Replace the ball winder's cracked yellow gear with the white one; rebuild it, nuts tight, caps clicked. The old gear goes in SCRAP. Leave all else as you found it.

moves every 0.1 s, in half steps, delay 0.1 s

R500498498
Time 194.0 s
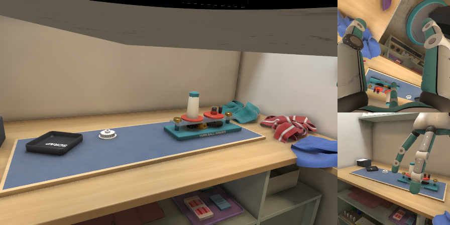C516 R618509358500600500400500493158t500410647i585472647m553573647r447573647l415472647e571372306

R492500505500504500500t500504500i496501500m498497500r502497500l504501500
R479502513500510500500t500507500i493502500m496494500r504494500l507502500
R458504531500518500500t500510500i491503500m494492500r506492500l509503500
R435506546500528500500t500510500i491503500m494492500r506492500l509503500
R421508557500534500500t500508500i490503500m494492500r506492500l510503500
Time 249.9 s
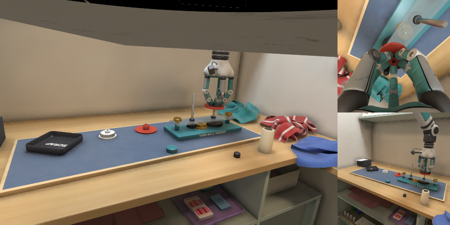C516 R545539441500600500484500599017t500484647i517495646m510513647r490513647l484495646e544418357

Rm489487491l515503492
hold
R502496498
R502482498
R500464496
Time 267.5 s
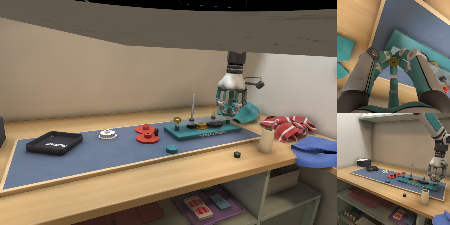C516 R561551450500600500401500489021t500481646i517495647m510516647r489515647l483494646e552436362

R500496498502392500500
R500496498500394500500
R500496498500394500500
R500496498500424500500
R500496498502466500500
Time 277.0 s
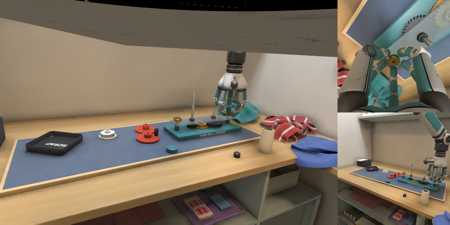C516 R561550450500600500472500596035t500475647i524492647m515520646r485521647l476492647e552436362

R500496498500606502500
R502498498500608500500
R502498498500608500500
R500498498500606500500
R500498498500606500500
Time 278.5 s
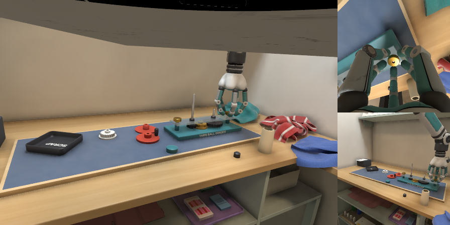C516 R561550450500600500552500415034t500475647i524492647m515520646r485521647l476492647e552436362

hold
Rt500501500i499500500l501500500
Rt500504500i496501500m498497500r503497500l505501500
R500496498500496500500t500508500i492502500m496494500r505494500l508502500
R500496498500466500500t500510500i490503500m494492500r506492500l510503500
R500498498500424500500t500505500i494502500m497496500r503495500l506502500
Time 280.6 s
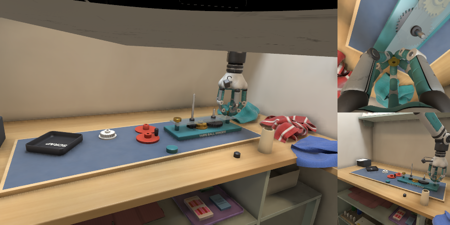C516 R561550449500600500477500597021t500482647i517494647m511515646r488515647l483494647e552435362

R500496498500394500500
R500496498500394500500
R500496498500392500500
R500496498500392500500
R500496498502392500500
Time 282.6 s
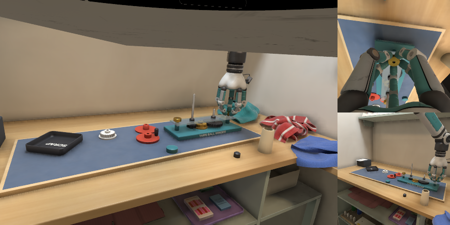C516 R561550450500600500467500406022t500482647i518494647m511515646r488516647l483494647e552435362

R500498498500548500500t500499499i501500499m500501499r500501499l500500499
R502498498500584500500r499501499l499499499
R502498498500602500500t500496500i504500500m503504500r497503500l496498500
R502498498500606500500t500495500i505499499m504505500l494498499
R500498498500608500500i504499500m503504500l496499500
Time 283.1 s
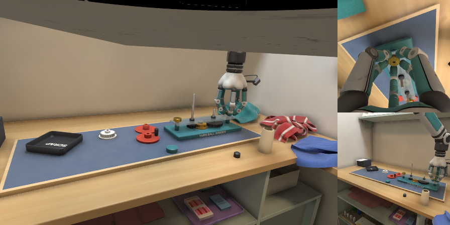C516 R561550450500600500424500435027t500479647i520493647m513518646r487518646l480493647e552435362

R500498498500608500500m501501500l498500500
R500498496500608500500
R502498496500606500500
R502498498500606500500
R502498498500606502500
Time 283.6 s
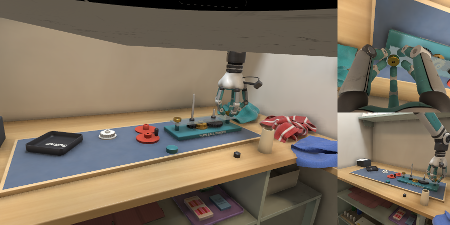C516 R561550449500600500404500529034t500475647i524492647m515521646r485520647l476492646e552435362

R500498498500608502500
R500496498500608500500
R500498498500606500500
R500498498500606500500
R502498498500606500500
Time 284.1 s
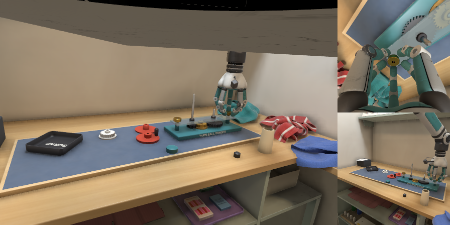C516 R561550450500600500471500596034t500475647i524492647m515521646r485520647l476492646e552435362

R502498498500606500500
R502498498500608500500
R500498498500608500500
R500498498500606500500
R500498498500606500500
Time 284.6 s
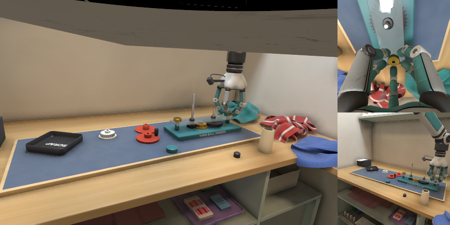C516 R561550450500600500564500577034t500475647i524492647m515521646r485520647l476492646e552436362

R502498498500608500500
R502498496502608500500
R502498496502606500500
R500496498500606500500
R500496498500604500500
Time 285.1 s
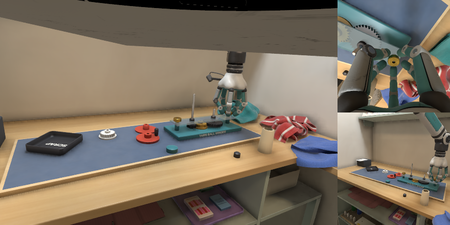C516 R561550449500600500599500489034t500475647i524492647m515521646r485520647l476492646e552435362

R500498498500572500500
hold
R502498498500506500500
hold
hold
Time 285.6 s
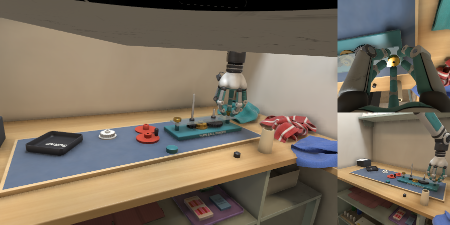C516 R561550450500600500580500441034t500475647i524492647m515521646r485520647l476492646e552436362

R500498496500496500500t500501500i499500500r501499500
R500498496500488500500t500504500i496501500m498497500r503497500l504501500
R500498498502454500500t500508500i492503500m496494500r505494500l507503500
R500498498502416502500t500510500i490503500m494492500r506492500l510503500
R502498498500396500500t500505500i495502500m494492500r503495500l505502500
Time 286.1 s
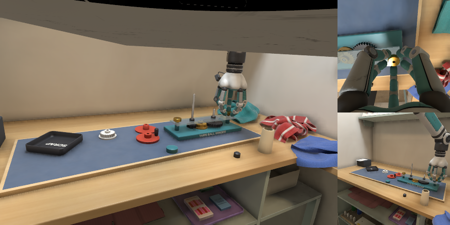C516 R561550450500600500588500453027t500479647i521493647m514518646r487517647l479493647e552435362

R502498498500392500500t500501500m499499500r502498499l501500500
R502500498500392500500t500505496i493503495m497496496r506494495l506502496
R502500498500392500500t500509495i488504493m495491493r510490492l512504493
R502498498500392500500t500512494i485505491m492488492r512487491l514506492
R502496498500394500500m493489493
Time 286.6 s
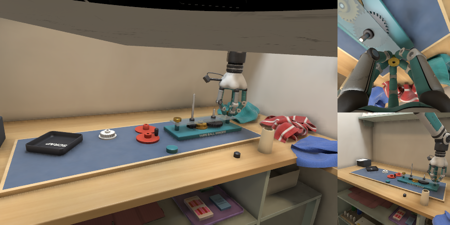C516 R561550449500600500588500547021t500482647i517494647m511515646r488515647l483494647e552435362

R502496498500394500500l513504492
R500496498500392500500t500510495
R500496498500392500500m492489493
R500496498502392500500
R500496498502392500500
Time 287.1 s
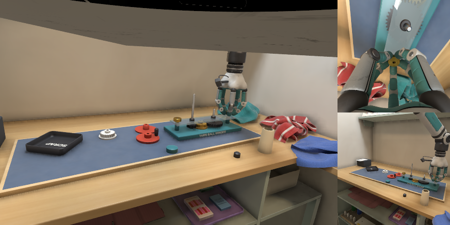C516 R561550449500600500509500600021t500483647i517494647m511515646r488515647l483495646e552435362

R500496498500392500500
R500496498500392500500
R500496498500394500500
R500496498500394500500
R500496498500392500500
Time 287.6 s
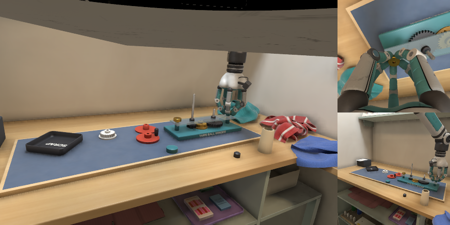C516 R561550449500600500421500562021t500483647i517494647m511515646r488515647l483495646e552435362

R500496498500392500500
R500496498502392500500
R500498498502392500500i486506492r512488491l513503493
R500496496500392500500
R500496496500392500500
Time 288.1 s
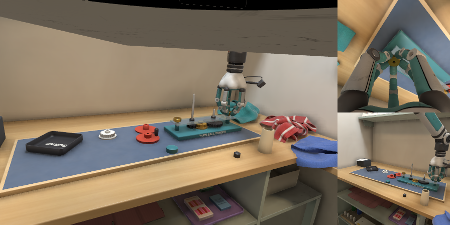C516 R561550450500600500405500468021t500483647i517494647m511515646r488515647l483495646e552435362

R500498498500394500500
R500500496500396500500
R500496496500428500500
R500492496500470500500
hold
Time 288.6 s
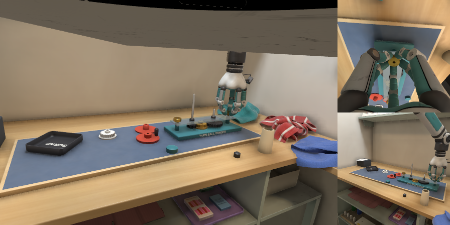C516 R561550450500600500466500406021t500482647i517494647m511515646r488515647l483495646e552435362

hold
hold
R502482498t500511494i487507492m491490493l513502493
R500462496500502500500
R491440489502514500500
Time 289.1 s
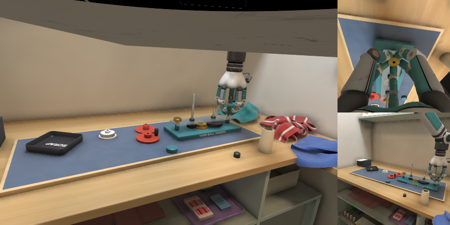C516 R561548450500600500468500405021t500483647i517494647m511515646r488515647l483495646e552434361

R481430479500530500500
R460430464500544500500
R441438448500554500500
R430446436500558500500
R428452432498558500500
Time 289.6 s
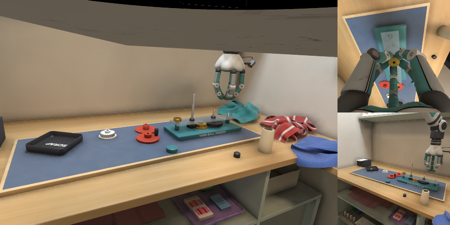C516 R553532442500600501441501419021t500483646i517494647m511515646r488515647l483495646e548414356

R425456431498558502500
R426460433500558502500
R426472433498558500500
R428488432498556500500
R430510436498554502500
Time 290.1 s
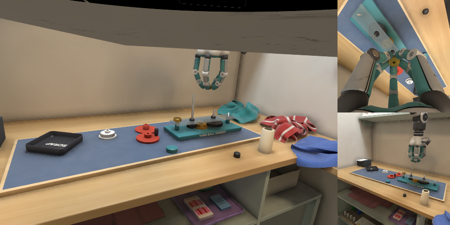C516 R533522425500600501408500461021t500483646i517494647m511515646r488515647l483495646e538395344

R432528436500554502500
R432540438500556500500
R432548436498558500500
R432552436498558502500
R432550434500558502500
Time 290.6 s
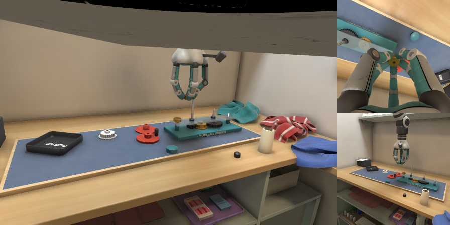C516 R513530408500600500401500511021t500483646i517494647m511515646r488515647l483495646e528392340

R432548434500560500500i487507492m492489492l512501494
R432550436500560500500
R432552436500558502500
R434554438500558502500
R440560444500558502500
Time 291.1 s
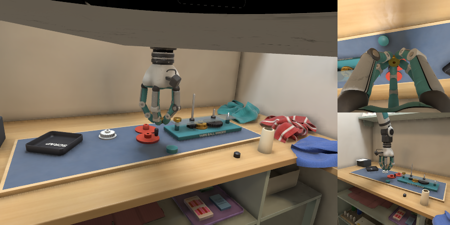C516 R494544391500600500421500561021t500483646i517494647m511515646r488515647l483494646e516396339

R451568455500554502500
R472564474500538502500
R491554489500520500500
R502534496500508500500
R502516498
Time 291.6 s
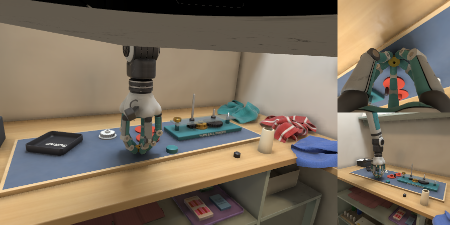C516 R483561382500600500451500587021t500483646i517494647m511515646r488515647l483494646e505406342

hold
hold
R502500498500498500500t500508496i490505495m494491495r510491494l509502496
R502500498500496500500t500503499i497502499m498497499r503497498l503501499
Rt500499500i501500500m500501500r500501500l499500500
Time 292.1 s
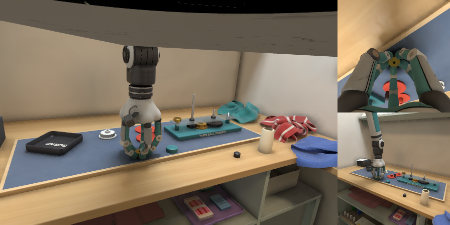C516 R483563382500600500451500587021t500483647i517494647m511515646r488515647l483494646e505408343

hold
Rt500499500m500500499r500501500
Ri501500500m501501500l499499500
Rt500497500i503499500m502502500r498503500l497498500
Rt500492500i507498500m504506500r496507500l493497500
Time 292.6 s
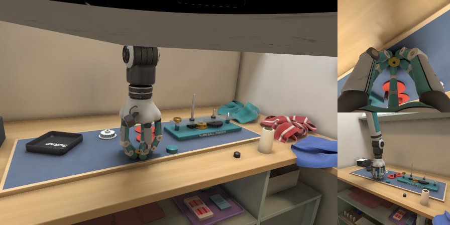C516 R483563382500600500450500587025t500481647i519494647m512517646r487516647l481494647e505408343

Rt500488499i511497499m505507500r494510499l492497500
Rt500488499i511497499r494510499l494498500
Rt500491499i507498500m502502500r497506500
R504494500t500501501i499500501m499499501r501499501l501501501
R504478500t500502501i498501501m498497501r502498501
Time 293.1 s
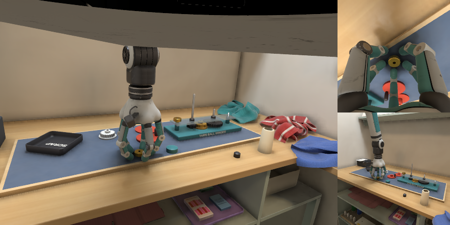C516 R483563381500600500450500587047t500467645i530490646m517523646r481526646l474491646e505408343

R504460500500508500500t500503501i496501500r502496500
R506442506500542500500t500505500i495501500r503496500
R511432517502578500500t500505500i496501500
R522438531502598498500t500502499i497501499m498497498r502497499l504501498
R529448542502606498500t500501500i499500500m500499500r501499500l501500500
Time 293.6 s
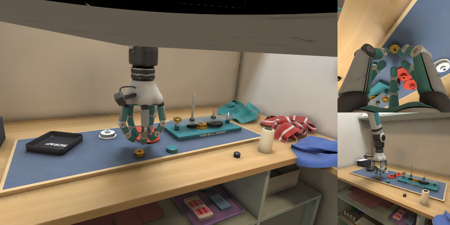C516 R485550384501600501487499599036t500474647i524492647m515521647r485521647l476492647e508400339

R533456550504612498500t500501500
R537460554504614498500
R538462556506614500500m500501500
R538462556506614500500
R537462554508614499500
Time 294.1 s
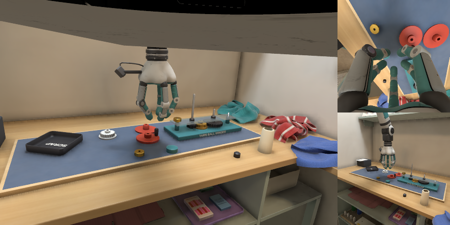C516 R494540399503600502578496562034t500475646i524492647m515520647r485521647l476492647e515396339

R537462554508614499500
R537462554508614499500
R538464556508614499500
R538464556510614501500
R535464552510610501500
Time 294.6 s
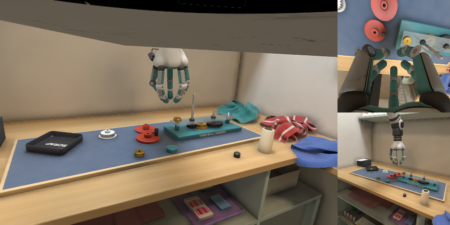C516 R504530414507600503592495462034t500475646i524492647m515520647r485521647l476492647e521396342

R531468542508592501500
R522476531506568500500
R513486517504538500500
hold
hold
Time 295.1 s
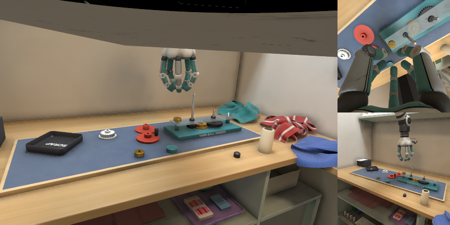C516 R510524423508600504552499415034t500475646i524492647m515520647r485521647l476492647e525397344

hold
R502512498
R502530498
R502556498
R504578498
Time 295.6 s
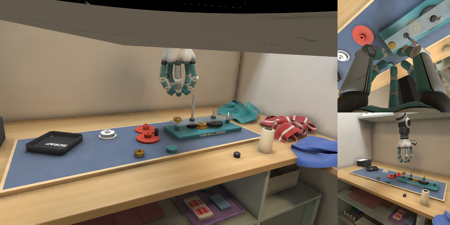C516 R509529423508600504552499415034t500475646i524492647m515520647r485521647l476492647e524399345

R504588498
R504584498
R502564498
R502540496
R502516498
